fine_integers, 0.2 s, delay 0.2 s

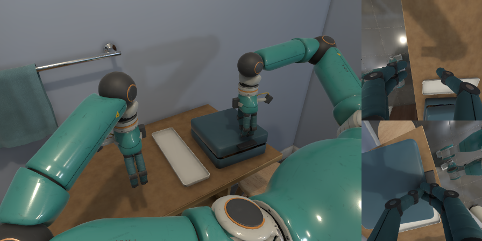R 390 -97 120, -3 1 -100, -92 39 3, 0, tips 0 -4 145, 12 5 146, -12 4 147. L 401 298 170, 8 -2 -100, 98 -19 9, 60, tips 0 39 146, 12 -37 147, -12 -38 147. Camera -40 427 593, 71 -45 -54, -56 -83 -5
39015,-9713,12043,17233,-25992,-341,0,0,-370,14489,1151,523,14566,-1152,402,14657,40121,29769,16996,23719,19539,799,5959,0,3912,14571,1152,-3747,14655,-1151,-3767,14690

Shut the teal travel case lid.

39155,-9708,11750,17234,-25995,-338,0,0,-283,14342,1152,551,14603,-1152,254,14545,40122,29769,16995,23719,19539,797,5988,0,3906,14567,1151,-3816,14654,-1151,-3753,14696
